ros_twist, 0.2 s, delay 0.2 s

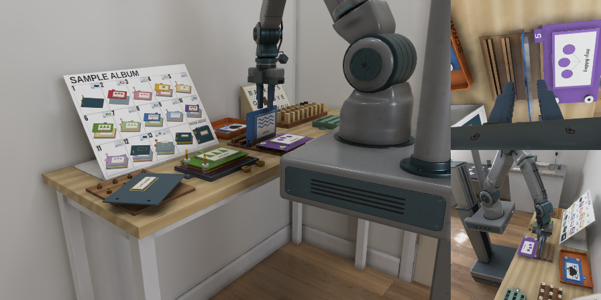R 465 -200 128, 4 0 -100, -100 5 -4, 28. Base. Camera -169 797 338, 60 -74 -29, -78 -62 -4

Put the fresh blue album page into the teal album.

twist: {linear: {x: 0.000, y: 0.000, z: 0.000}, angular: {x: 0.00, y: 0.00, z: 0.00}}
gripper: {position: 0.028}
cmd_vel: {linear: {x: 0.000, y: 0.000}, angular: {z: 0.00}}
